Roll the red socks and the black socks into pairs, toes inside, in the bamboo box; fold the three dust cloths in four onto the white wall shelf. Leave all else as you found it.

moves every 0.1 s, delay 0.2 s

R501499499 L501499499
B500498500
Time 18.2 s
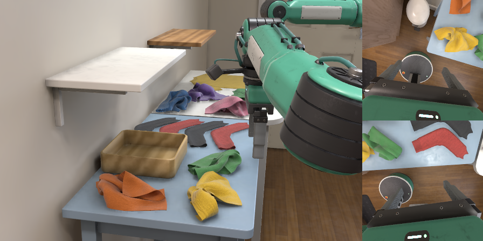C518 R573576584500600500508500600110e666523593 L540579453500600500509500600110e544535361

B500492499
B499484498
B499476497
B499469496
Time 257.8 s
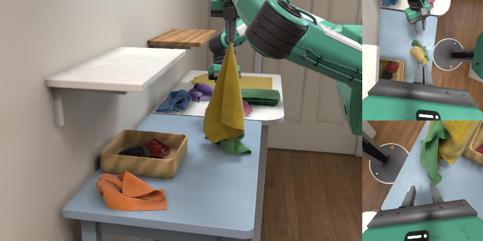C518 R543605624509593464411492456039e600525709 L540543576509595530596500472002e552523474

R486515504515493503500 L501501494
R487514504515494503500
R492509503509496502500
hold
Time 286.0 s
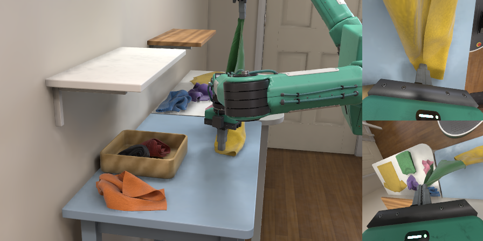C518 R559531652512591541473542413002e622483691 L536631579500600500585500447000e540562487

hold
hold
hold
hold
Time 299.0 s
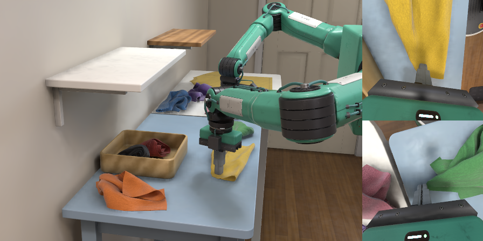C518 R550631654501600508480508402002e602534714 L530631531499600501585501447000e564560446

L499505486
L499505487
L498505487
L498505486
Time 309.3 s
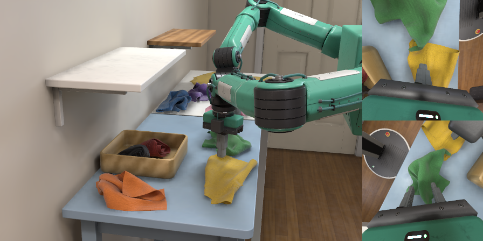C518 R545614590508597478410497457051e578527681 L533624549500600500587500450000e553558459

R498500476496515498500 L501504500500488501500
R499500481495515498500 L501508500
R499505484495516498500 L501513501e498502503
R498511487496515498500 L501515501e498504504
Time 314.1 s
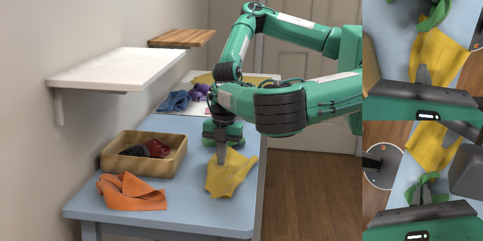C518 R545624584509596475407499463005e574532676 L533630549499600501594501466000e553561459

R502499507502495500500
hold
hold
R501499501
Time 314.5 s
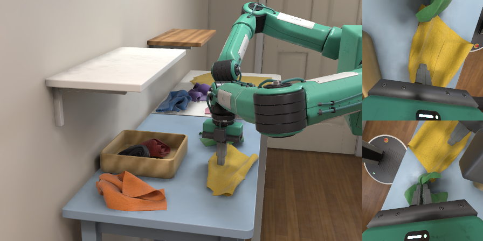C518 R546624587511597478410500456005e574532677 L533630549499600501594501466000e553561459

R501499501500501500500 L501498500499501500510
R500500502499505500500 L502490500499506500509
R500500502497508500500 L503481501500511500504
R501500501496510499500 L504480502500514500500
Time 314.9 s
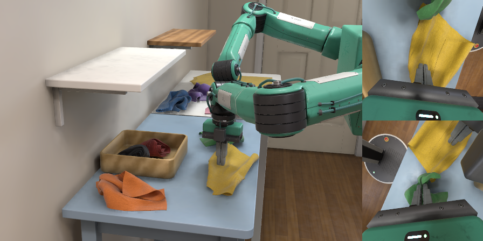C518 R546624587511597478410500457005e574532677 L533630549499600500594501465010e553560459

R501501501496511499500 L505484502500515500509
R499501501497511499500 L507491503500516500500
R499501502497510499500 L509497505500517500505
R500501501496510499500 L511500507500519500500
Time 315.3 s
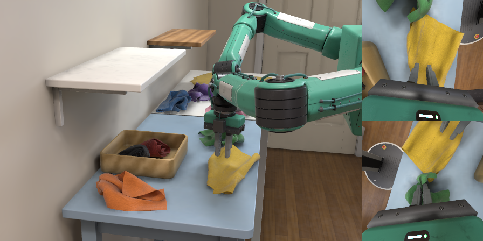C518 R545624587508595471404499473005e576532681 L535623550499600501583501444020e553558459

R500501502496510499500 L513500509499519500506
R501500502498507499500 L515499510499519500500e493498510
L515499511500519500505e495497508
L513500510500518500500
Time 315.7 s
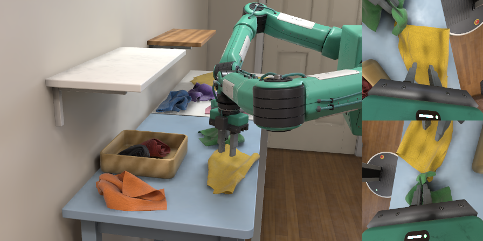C518 R545625588505594466401500485005e577533683 L539623553500600500567500426031e552557462

L512500509500519500506
L510500507500519500500
L507500504500517500500
L504504502500511500500
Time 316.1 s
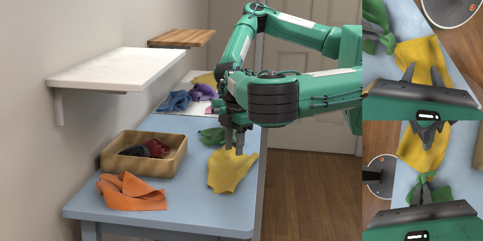C518 R545625588505594466401500486005e577533683 L544623557500600500543500410042e550557465

L502507501
L501511501
L501512501
L501511500
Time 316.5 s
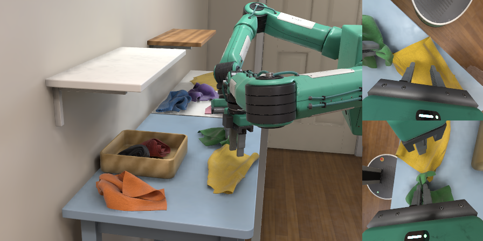C518 R545625588505594466401500486005e577533683 L545626557500600500531500405042e549559466

L501508500
R501499500
hold
hold
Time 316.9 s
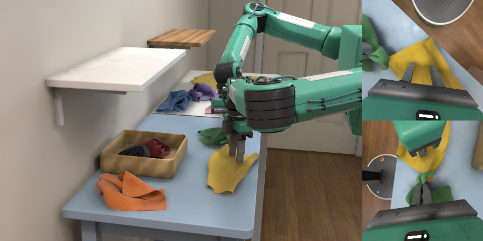C518 R545625588505594466401500486005e577533683 L545630557500600500531500405042e549561466

hold
hold
L500491503500500500492
L499484506500500500490
L498486510500500500473
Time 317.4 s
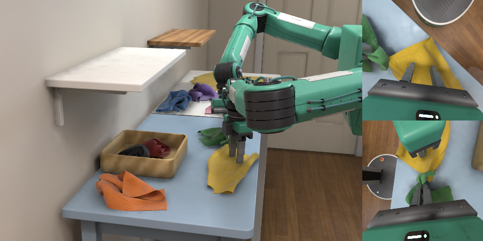C518 R545625587505594466401500486005e577533683 L545628558500600500531500405032e549560466

L497493513500500500468e493496513
L497498515e492497515
L498502514
L500506509
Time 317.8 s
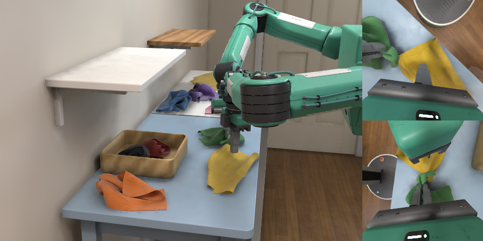C518 R545625588505594466401500486005e577533683 L544626563500600500531500405000e547558471

R501499500 L501509503
L501509500
L501509500
L501508500
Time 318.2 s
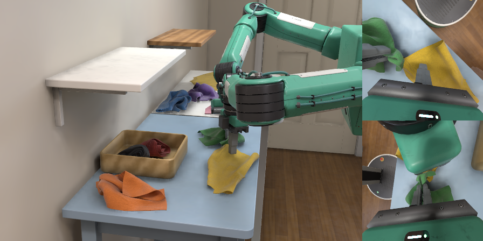C518 R545625588505594466401500486005e577533683 L543629565500600500531500405000e545560473

L501508500
L501504500
hold
hold
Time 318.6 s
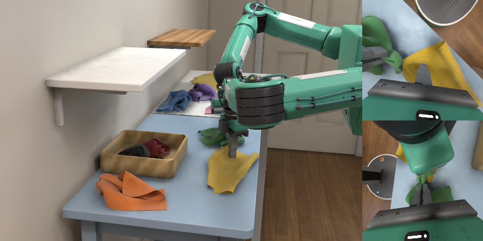C518 R545625587505594466401500486005e577533683 L543631565500600500531500405000e545561473

R501500503501498501500
R501500506502497501500
R501499507503496501500
R501499507503496501500
R501499507503496501500
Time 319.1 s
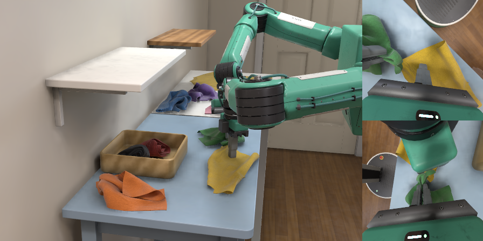C518 R545625589505595468402500483005e577532683 L543631565500600500531500405000e545561473

R501500507503496501500
R501499507503496501500
R501499508503496500500
R501499509503496500500
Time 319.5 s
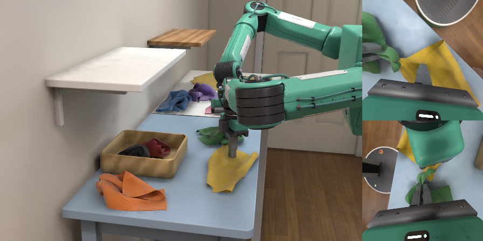C518 R545625591506596472403499477005e577531683 L543631565500600501531501405000e545561473

R501499509503496501500
R501499508503496501500
R501499508503496501500
R501499509503496501500
